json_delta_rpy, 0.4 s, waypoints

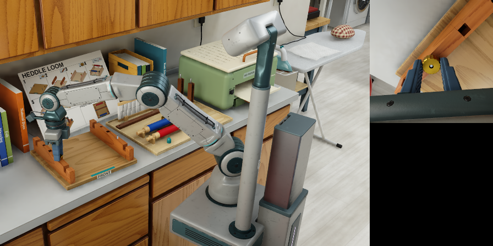R 591 316 92, 0 0 -100, 50 -86 0, 27. Base. Camera -546 1293 1017, 47 -75 -47, -83 -55 5

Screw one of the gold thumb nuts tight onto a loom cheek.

{"arm": {"position": {"x": -0.2, "y": -0.5, "z": -0.2}, "rotation": {"roll": 0.0, "pitch": 0.1, "yaw": -0.2}, "grip": 0.35}}
